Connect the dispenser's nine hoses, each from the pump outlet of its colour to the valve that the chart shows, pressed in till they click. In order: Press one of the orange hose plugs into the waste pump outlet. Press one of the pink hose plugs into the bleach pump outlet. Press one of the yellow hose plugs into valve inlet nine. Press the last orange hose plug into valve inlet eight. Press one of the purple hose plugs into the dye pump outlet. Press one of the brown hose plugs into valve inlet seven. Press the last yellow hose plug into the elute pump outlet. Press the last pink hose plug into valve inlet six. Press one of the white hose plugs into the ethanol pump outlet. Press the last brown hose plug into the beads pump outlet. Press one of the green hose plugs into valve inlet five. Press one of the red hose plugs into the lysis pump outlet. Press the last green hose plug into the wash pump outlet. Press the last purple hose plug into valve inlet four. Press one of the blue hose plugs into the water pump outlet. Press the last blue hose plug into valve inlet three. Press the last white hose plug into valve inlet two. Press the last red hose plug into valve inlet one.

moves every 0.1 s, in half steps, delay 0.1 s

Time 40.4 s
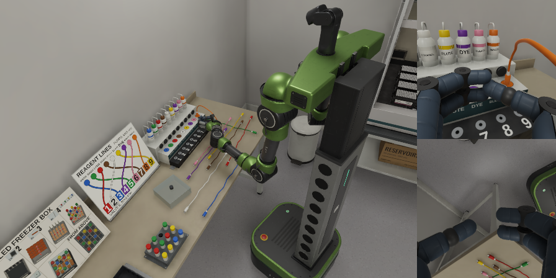C542 R627784688489599504532507406022t500480629i512519631m488519631e632781600 L466791626435502576576507565000t500505628i512496631m488496631e545783506

hold
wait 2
R501498498
B500501501
B501507507
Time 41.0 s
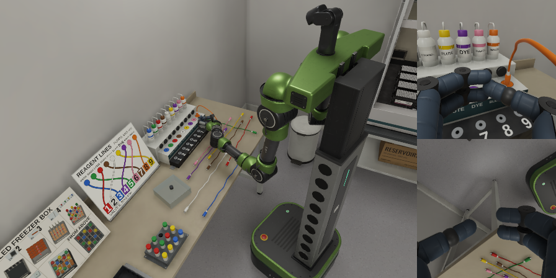C542 R628785687487599502528506404022t500480629i512519631m488519631e633781600 L466791626435502576576507565000t500505628i512496631m488496631e545783506

B502516517
B503526528
B503536538
B503544547
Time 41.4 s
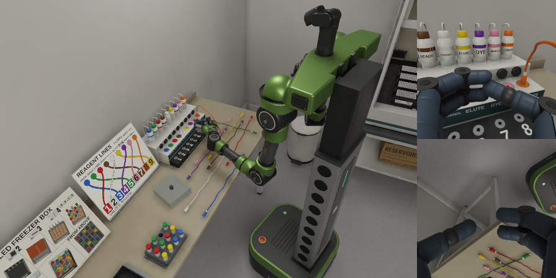C542 R616785685486599501533506406022t500480629i512519631m488519631e624781597 L457791616431502572572508569000t500505628i512496631m488496631e541783499

B504551554
B504557561
B504562566
L502498497 B504565570
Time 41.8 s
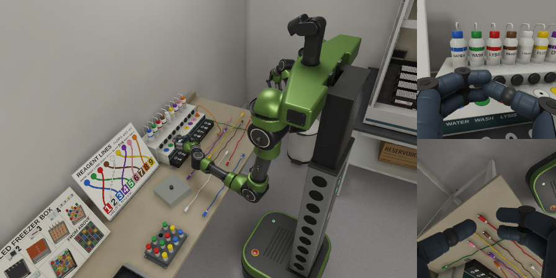C542 R573785669487599499547506412022t500480629i512519631m488519631e596781584 L428791575420502561561507579000t500505628i512496631m488496631e529783474

B504568573
B503569574
B503568573
B504566571
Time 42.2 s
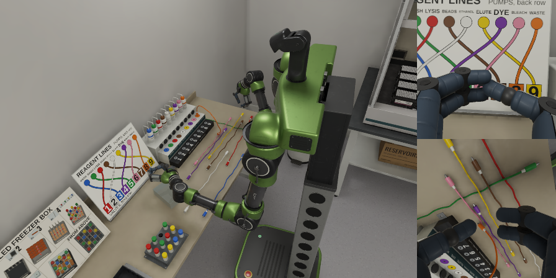C542 R521785638487599496565506424022t500480629i512519631m488519631e562781560 L399792515409502542542507590000t500505628i512496631m488496631e521783438

B504563568
B504559564
B504553558
B503546550
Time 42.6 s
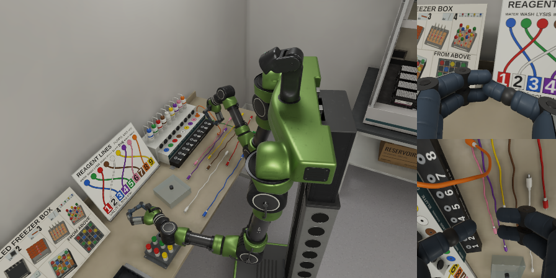C542 R480785599488599494579506439022t500480629i512519631m488519631e536781531 L386792453403502523523507597000t500505628i512496631m488496631e520783403

B503538541
B503530532
B502521522
B501511511
